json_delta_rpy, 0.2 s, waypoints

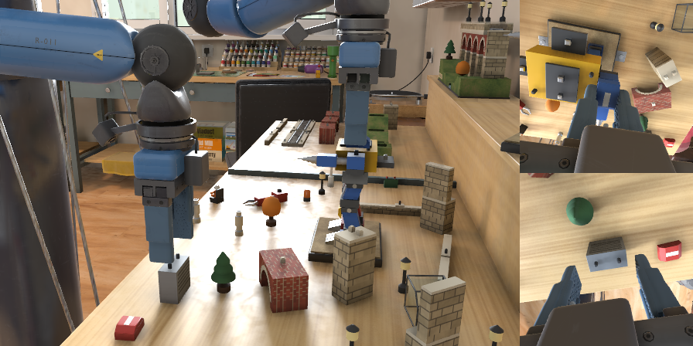R 235 -195 875, 0 0 -100, 1 -100 0, 62. L 452 -51 990, 0 0 -100, -1 -100 0, 22. Base. Camera 461 -747 1138, -19 94 -29, 98 20 0

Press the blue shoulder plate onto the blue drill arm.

{"left": {"position": {"x": -0.9, "y": -0.3, "z": -1.8}, "grip": 0.00}, "base": {"forward": 0.2, "left": -0.3, "turn_left": 0.0}}
